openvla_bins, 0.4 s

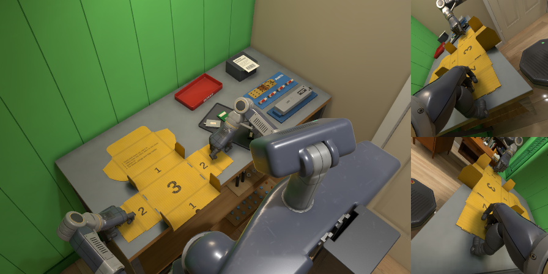R 63 77 1419, -5 67 74, -76 45 -47, 28, tips 16 17 107, 16 77 108, 6 44 74, -10 40 66, -22 39 60. L -296 331 1214, 7 59 80, -72 59 -37, 29, tips 16 -17 107, 16 -77 108, 6 -44 74, -10 -41 66, -21 -39 60. Base. Camera 1147, -1 -64 -77

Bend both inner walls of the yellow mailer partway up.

123 134 128 128 128 128 75 128 128 128 128 128 128 128 128 128 128 128 128 128 128 128 133 126 134 128 128 128 77 128 128 128 128 128 128 128 128 128 128 128 128 128 128 128 128 128 128
